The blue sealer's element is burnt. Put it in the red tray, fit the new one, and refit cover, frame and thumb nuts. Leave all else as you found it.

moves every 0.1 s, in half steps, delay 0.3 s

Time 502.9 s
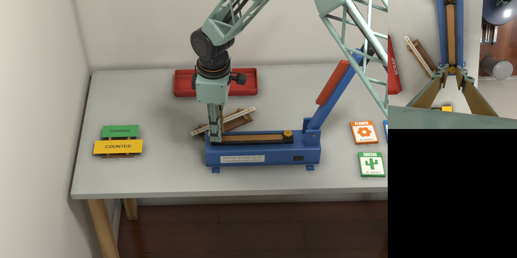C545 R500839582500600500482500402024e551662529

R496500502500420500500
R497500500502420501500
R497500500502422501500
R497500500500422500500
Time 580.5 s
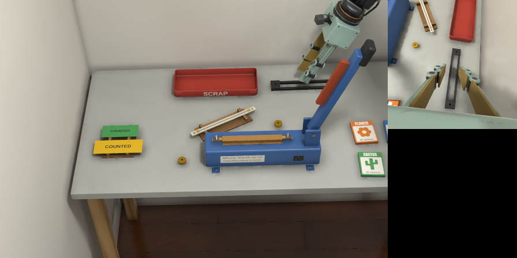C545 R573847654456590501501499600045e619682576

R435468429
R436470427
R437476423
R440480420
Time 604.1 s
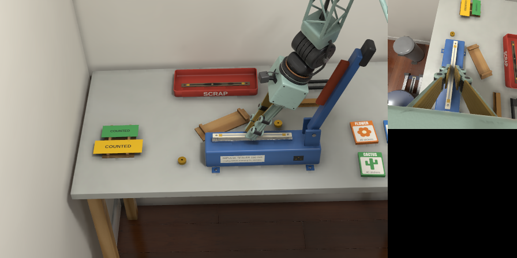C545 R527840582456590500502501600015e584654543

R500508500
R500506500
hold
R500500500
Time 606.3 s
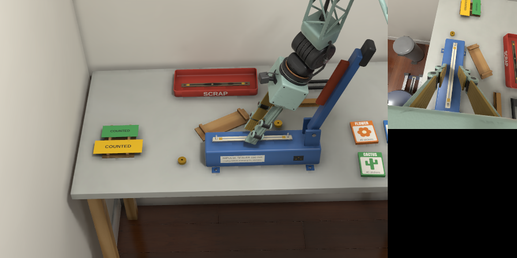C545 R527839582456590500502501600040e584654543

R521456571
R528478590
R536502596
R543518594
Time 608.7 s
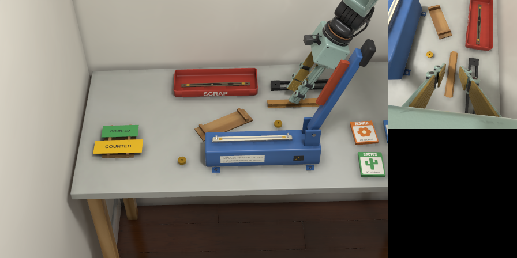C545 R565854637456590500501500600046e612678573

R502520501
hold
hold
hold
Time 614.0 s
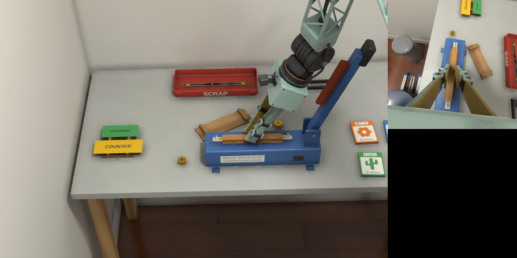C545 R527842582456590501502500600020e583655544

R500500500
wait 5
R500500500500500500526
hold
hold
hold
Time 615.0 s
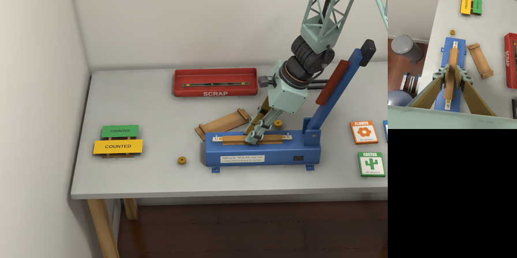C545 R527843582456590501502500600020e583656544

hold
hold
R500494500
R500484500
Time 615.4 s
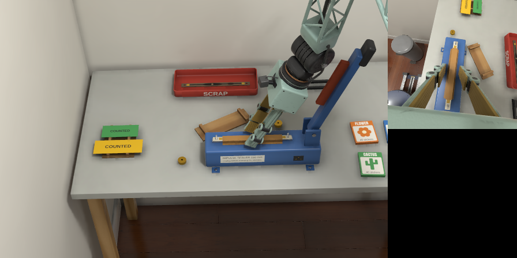C545 R527843582456590501502500600046e583656544

R500474500500500500510
R500464500
R503450505
R510430513
R521424531
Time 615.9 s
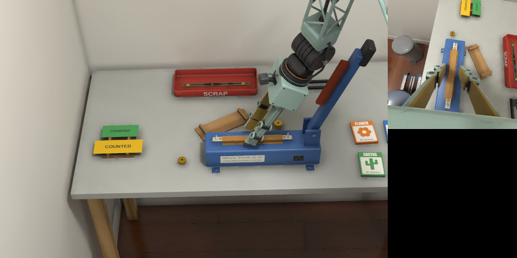C545 R527839582456590501502499600046e584654542

R534430550
R544448566
R553466577
R556486585
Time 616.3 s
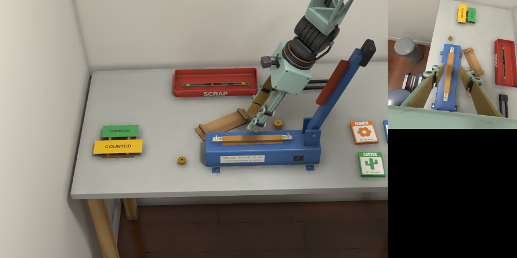C545 R529825585456590502502499600056e590645535

R558500586
R556510585
R556516585
R556524585
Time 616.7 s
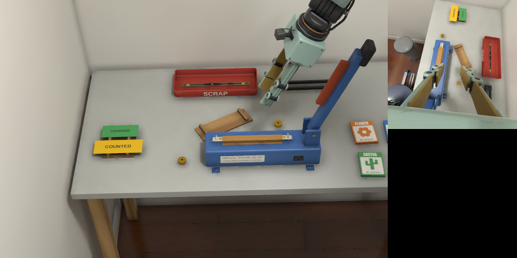C545 R540817601456590501501500600056e600644538

R555530584
R553536579
R552542578
R550546577
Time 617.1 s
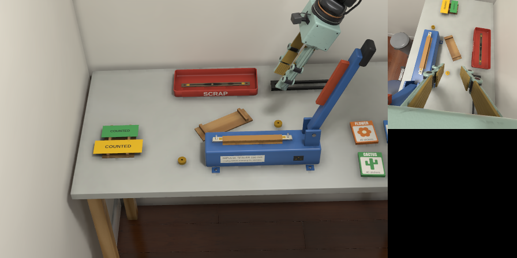C545 R553820620456590500501501600056e608652549

R550550577
R547554571
R545562570
R539568562
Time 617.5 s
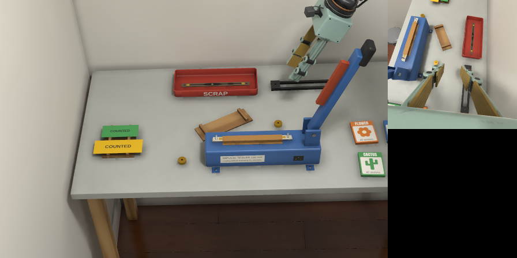C545 R565829638456590499501501600056e615663562

R532572551
R521564534
R510548516504502498500
R503526505
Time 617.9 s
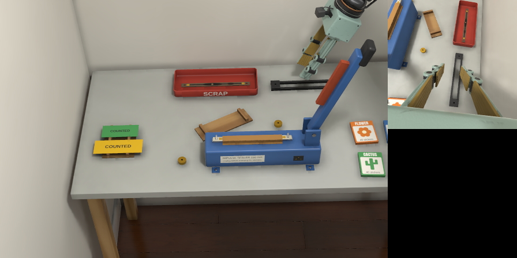C545 R575842653456590499501501600056e621678574

hold
R498502499
hold
hold
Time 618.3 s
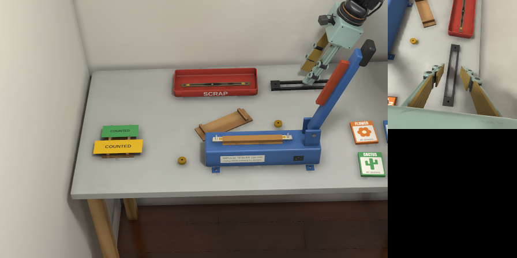C545 R578852658456590500501501600056e622687580

hold
hold
R500508500
R502516501
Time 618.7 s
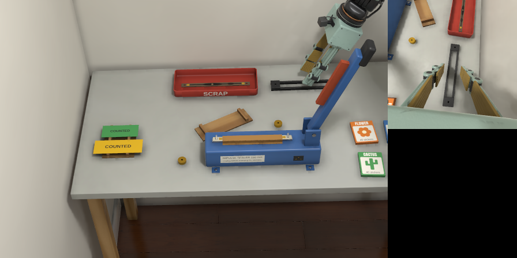C545 R578853657456590501502500600056e622687580

R500526503
R500528503498498499500
R500526503
R502520501
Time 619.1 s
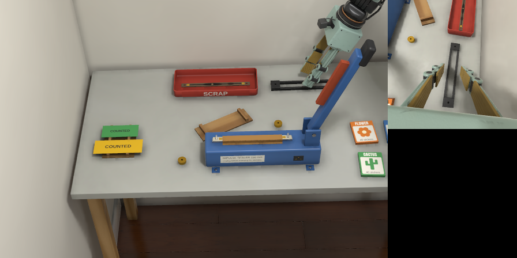C545 R578855658456590501502500600056e622688581

R501510498
hold
hold
R500500500500500500479
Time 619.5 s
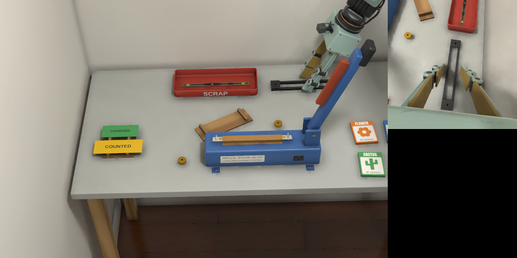C545 R578860658457590500501501600056e622693583

hold
hold
hold
hold
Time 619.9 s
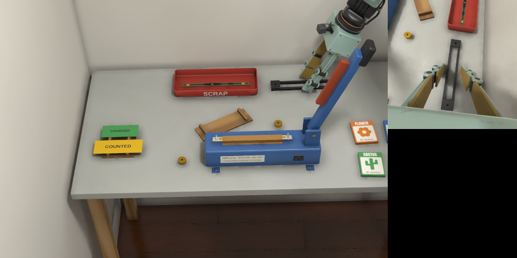C545 R578860658457590500501500600053e622693583

hold
R500500500500500500497
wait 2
R500488500
R498476499
R493462496
R482454493
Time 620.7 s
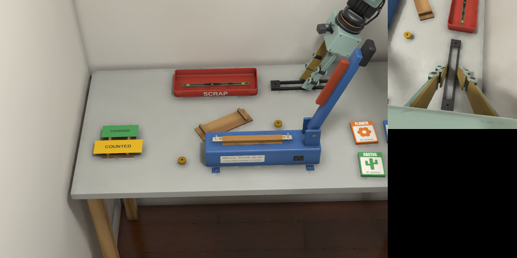C545 R578860658457590500501500600037e622693583

R462446480
R439444469
R426452458
R422460452
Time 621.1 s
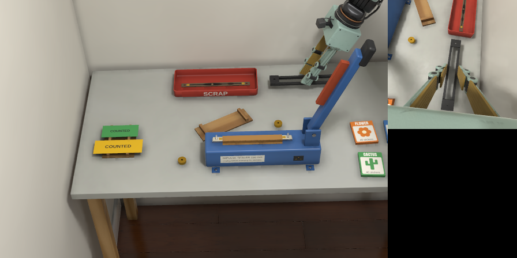C545 R576853657457590500501500600037e621687580

R422464447
R423470442
R427474438
R432478432
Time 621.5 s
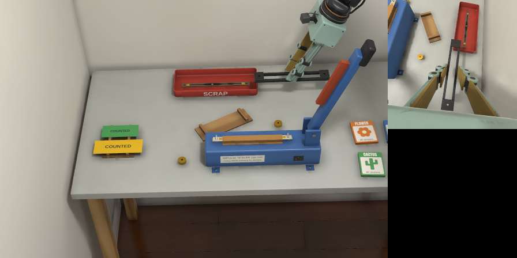C545 R561842648457590501501500600037e611676572

R437480426
R443484419499500502500
R449486415
R457488411
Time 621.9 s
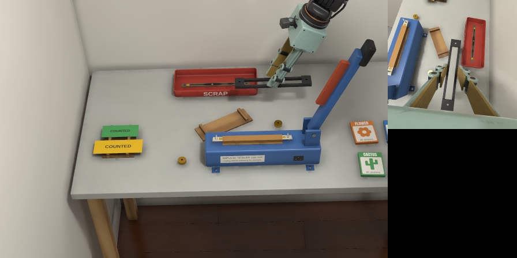C545 R545836635457590501501499600037e601668563

R464492409
R470494406
R475498403
R482502404
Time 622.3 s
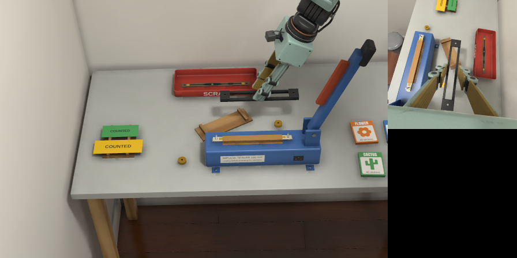C545 R534833616457590502502499600037e593659552

R489510409
R491514418
R494518445
R496518471
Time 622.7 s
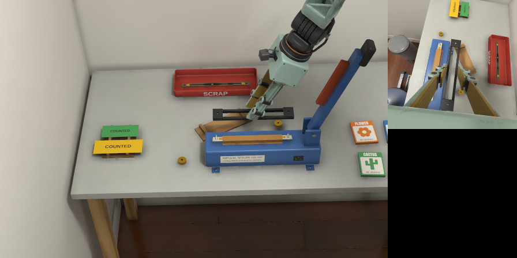C545 R529833595457590502502498600037e588652543

R499514489
R501504498497500500500
R502500501
hold
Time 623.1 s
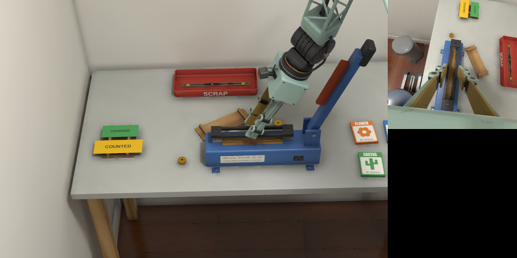C545 R527836582457590502502499600037e585651540

hold
hold
hold
R501500498500498500500
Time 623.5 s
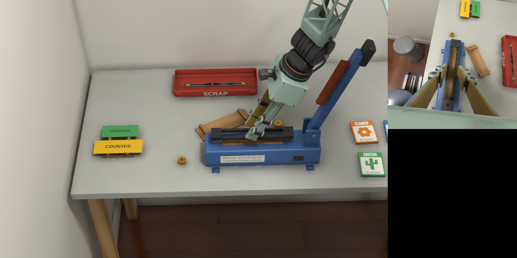C545 R527837582457590501502500600037e585652540

R501500498503498500500
hold
hold
R500504500
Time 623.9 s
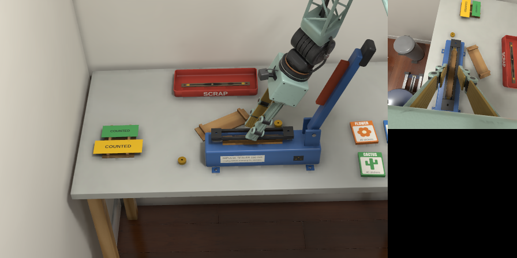C545 R527837582457590501501500600037e585652540

R500508500
R500510500
R500510500
R500510500
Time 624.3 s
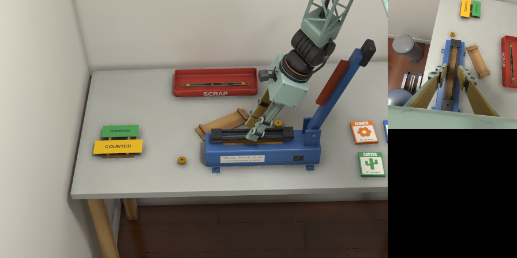C545 R527837582457590501501499600037e584652540

R500512500
R500512500
R500510500
R500510500
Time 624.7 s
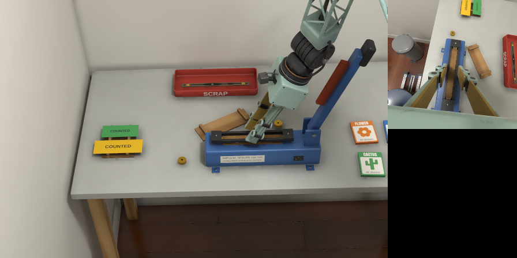C545 R527840582457590501501499600037e584653542

R500508500
R502506501
R500500500
hold
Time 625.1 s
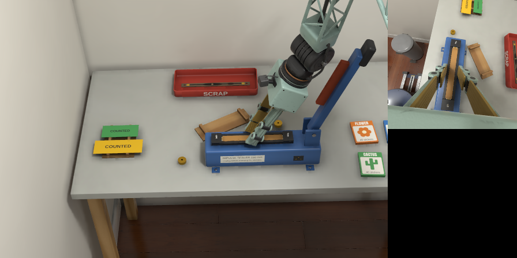C545 R527842582457590501501499600037e583655543

hold
hold
hold
hold
R500500500500500500519
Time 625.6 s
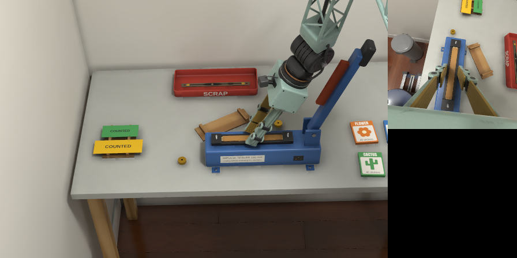C545 R527842582457590501501499600037e583655544

R502500501
hold
hold
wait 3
R500492500
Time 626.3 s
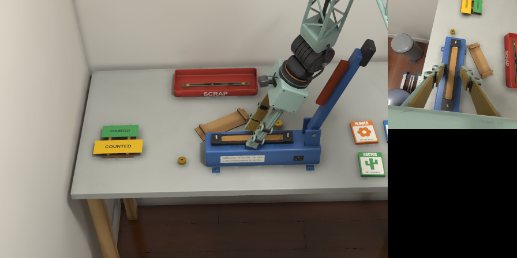C545 R527842582457590501501499600056e583655544

R500482500500500500486
R500470500501496498500
R500464500504492498500
R503454503510478495500
R506442508518460491500
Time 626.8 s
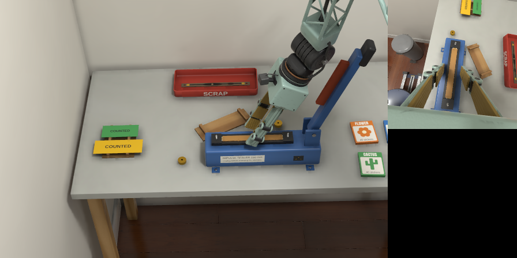C545 R527840582457590502501499600051e583654543

R513444519523446488500
R522456529523438485500
R526476541523436485500
R529496543523436485500
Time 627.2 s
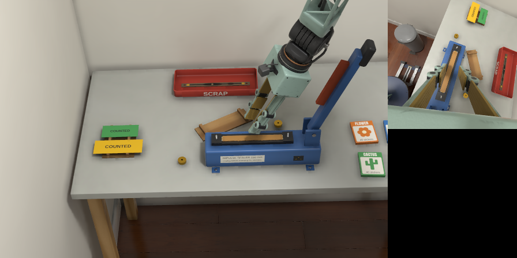C545 R528828583460592502478489597042e586647535

R530512542520436486500
R527520539520434486500
R524524536519434487500
R522528532517434486500
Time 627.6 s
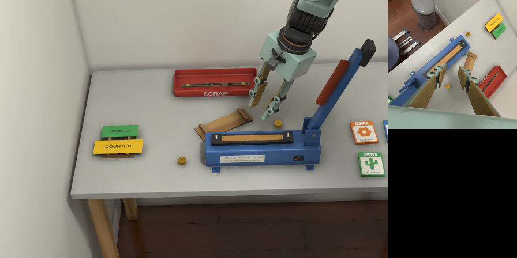C545 R534824592470595501434478572042e589644533

R522532532516434485500
R521532531515434486500
R521536531513434485500
R519540530512434486500
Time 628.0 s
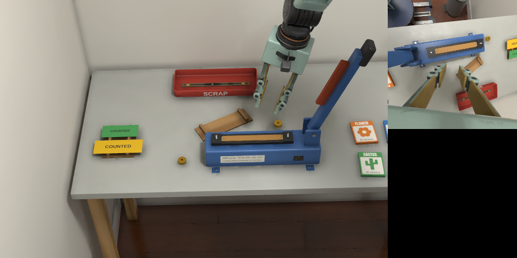C545 R540830600479598500406479526042e588649539

R519542527509432487500
R521546528509432487500
R518554526506436487500
R516558524506440487500
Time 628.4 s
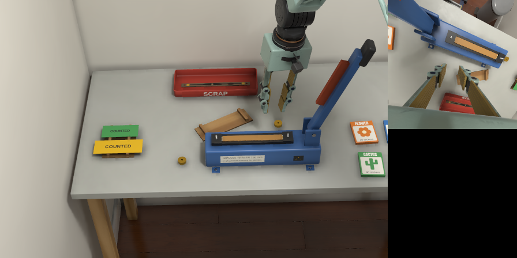C545 R545838607488599499404489473042e584656545

R511552518503454490500
R506538508502470494500
R503520503503484497500
R501508498
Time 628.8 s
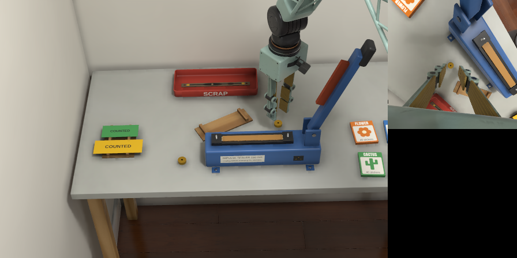C545 R549850612498600499427498431042e580666553

hold
hold
R498508499
R498516499501500498500
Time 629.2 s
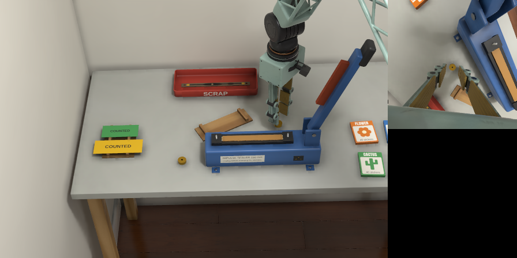C545 R549854613500600499435499424042e578670556

R500524500
R501528498503498500500
R501526498
R501520498
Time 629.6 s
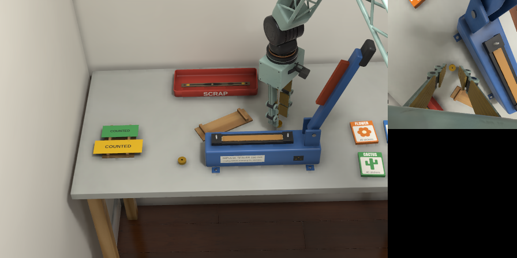C545 R549856613500600500435500424042e577671556

R500510500
hold
hold
R500500500501500498478
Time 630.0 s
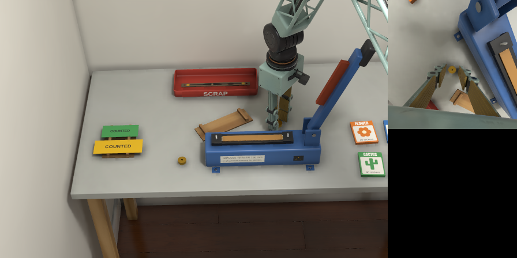C545 R549861613500600501436501423042e576674558

hold
R500500500500500500500
hold
hold
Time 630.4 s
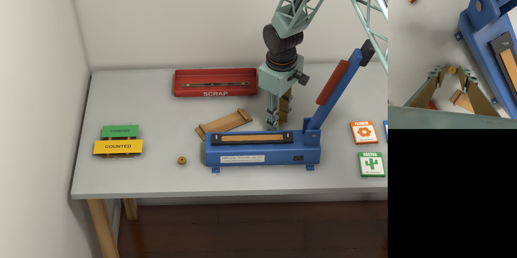C545 R549861613501600501436502423036e575675558

hold
R500500500500500500494
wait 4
R500488500
R500478500500496500500
R501464498500480500500
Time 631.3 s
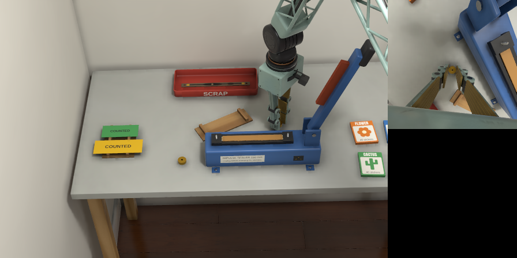C545 R549861613501600501436501423025e575675558

R500460497498462499500
R501452493498448499500
R501452493498438499500
R502456488498434499500
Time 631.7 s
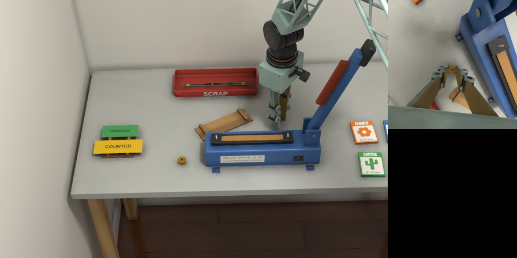C545 R549857613500600502441502419025e577671556

R502460486498434499500
R501464483498432499500
R501466480497432497500
R501470477497434497500
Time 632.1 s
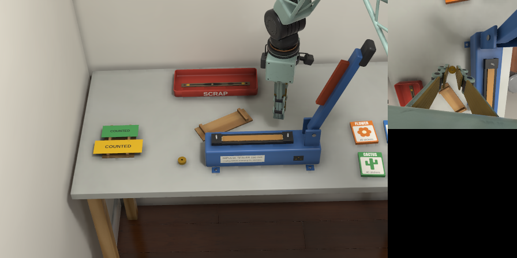C545 R549846611500600502482502402025e579664551

R502472476498434499500
R504476474498434499500
R503480471498434499500
R502482470497432497500
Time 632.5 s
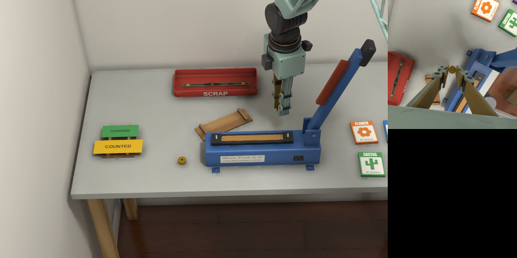C545 R550839606501600501534501406025e580658545

R503484466496432499500
R503488463497434500500
R504490461497434500500
R504494459498434499500
